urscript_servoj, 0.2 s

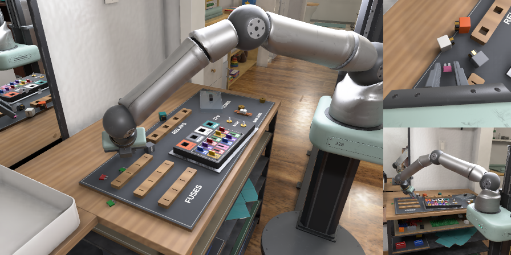R joints 51 68 10 60 -54 68 -58, 397 -578 32, -49 -40 -77, -64 77 0, 26. Torso joints 482. Base. Camera 948 -71 521, -77 -41 -49, -47 88 0
servoj([0.8920, 1.1833, 0.1730, 1.0462, -0.9404, 1.1865, -1.0140])
rq_move(195)
set_torso([0.482])
set_base([0.000, 0.000, 0.0000])

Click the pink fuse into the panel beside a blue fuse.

servoj([0.8120, 1.2298, 0.0979, 1.0160, -1.0037, 1.2470, -0.9522])
set_base([0.000, 0.000, 0.0001])
